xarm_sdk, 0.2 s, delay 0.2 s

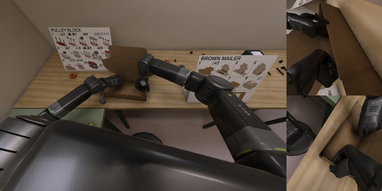R 408 81 50, 6 -50 -87, -10 86 -50, 1, tips 17 34 122, 16 58 123, 6 43 67, -10 41 60, -21 40 54. L 435 292 41, 60 30 -74, -42 91 2, 0, tips 17 -37 107, 19 -50 108, 6 -45 63, -10 -43 56, -21 -42 51. Base. Head 14 59. Camera 57 16 595, 49 12 -86, 24 -97 0
right.set_servo_cartesian([408.4, 81.4, 50.0, -150.1, 0.1, -173.4])
right.set_gripper_position(12)
right.move_thumb(16.8, 34.3, 121.9)
right.move_index(16.3, 58.0, 122.6)
right.move_middle(6.2, 43.4, 66.8)
right.move_ring(-9.8, 41.1, 59.7)
right.move_little(-21.4, 40.5, 53.9)
left.set_servo_cartesian([434.9, 292.2, 41.2, 178.4, 42.3, -156.0])
left.set_gripper_position(0)
left.move_thumb(17.5, -36.5, 106.5)
left.move_index(19.3, -50.1, 108.3)
left.move_middle(6.5, -44.9, 62.7)
left.move_ring(-9.7, -43.0, 56.0)
left.move_little(-21.4, -42.1, 51.3)
base.move(0.0, 0.0, 0.0)
head.move(13.6, 59.5)

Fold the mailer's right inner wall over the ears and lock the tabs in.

right.set_servo_cartesian([408.7, 81.3, 52.9, -150.0, 0.0, -173.2])
right.set_gripper_position(5)
right.move_thumb(17.9, 54.5, 115.0)
right.move_index(19.4, 40.0, 115.9)
right.move_middle(6.2, 44.0, 66.4)
right.move_ring(-9.8, 42.1, 58.7)
right.move_little(-21.1, 40.5, 54.3)
left.set_servo_cartesian([433.0, 292.1, 33.9, 178.1, 41.8, -156.3])
left.move_thumb(21.9, -60.4, 88.6)
left.move_index(24.5, -29.1, 90.3)
left.move_middle(6.4, -44.9, 62.7)
left.move_ring(-10.2, -42.4, 56.0)
left.move_little(-21.2, -41.5, 50.9)
base.move(0.0, 0.1, 0.0)
head.move(13.7, 59.4)
